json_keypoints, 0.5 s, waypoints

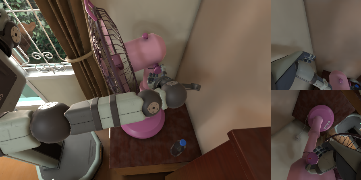R 663 66 1106, 14 99 -1, -32 4 -95, 41, tips 13 13 105, 18 68 106, 3 66 105, -10 67 102. L 543 251 1415, 39 -51 -77, -72 -69 9, 81, tips 13 10 103, 18 -89 104, 3 -89 105, -11 -90 102. Camera 544 -311 1514, 4 59 -81, 100 -8 -1
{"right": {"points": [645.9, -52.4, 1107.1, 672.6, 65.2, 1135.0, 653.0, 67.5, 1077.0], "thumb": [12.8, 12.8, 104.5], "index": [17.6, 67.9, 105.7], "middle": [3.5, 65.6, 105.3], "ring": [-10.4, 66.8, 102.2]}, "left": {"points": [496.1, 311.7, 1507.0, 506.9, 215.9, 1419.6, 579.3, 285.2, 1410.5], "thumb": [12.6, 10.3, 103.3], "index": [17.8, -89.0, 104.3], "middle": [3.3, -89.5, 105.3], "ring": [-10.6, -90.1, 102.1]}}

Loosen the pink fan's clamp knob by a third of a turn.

{"right": {"points": [644.5, -49.1, 1107.3, 667.2, 69.0, 1122.9, 656.0, 70.4, 1089.6], "thumb": [13.4, 27.2, 102.5], "index": [17.8, 53.1, 104.3], "middle": [3.4, 54.9, 104.7], "ring": [-10.4, 53.3, 102.3]}, "left": {"points": [495.9, 309.9, 1507.3, 506.6, 214.2, 1419.8, 579.0, 283.4, 1410.7]}}
